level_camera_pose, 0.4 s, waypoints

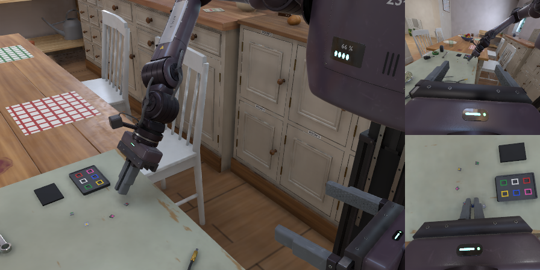R -184 543 711, -44 84 -33, -60 0 80, 7. L 145 336 389, -70 7 72, 71 -5 70, 110. Camera 577, 0 49 87, 100 0 0
R454636428456584467440500580007 L536584347430507572571495570110

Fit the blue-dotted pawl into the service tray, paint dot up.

R448633433447584489479500598006
